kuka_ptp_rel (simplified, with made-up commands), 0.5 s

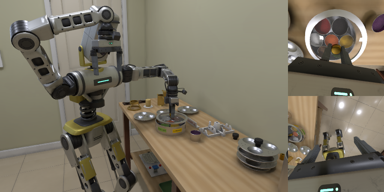R joints 153 33 -109 98 -37 101 -118, 317 -126 433, 0 0 -100, 0 -100 0, 110. L joints 78 79 -82 125 -94 88 -84, 342 319 106, 1 0 -100, 77 -64 0, 29. Torso joints 386. Base. Camera 959 -643 557, -63 72 -28, 76 65 -2

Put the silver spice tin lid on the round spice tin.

R: PTP_REL {A1 0.07, A2 -0.01, A3 0.03, A4 0.06, A5 0.05, A6 -0.01, A7 0.07}
L: PTP_REL {A1 -2.06, A2 3.16, A3 -0.97, A4 1.85, A5 -1.73, A6 -2.82, A7 -1.13}
L: GRIP(0.0)
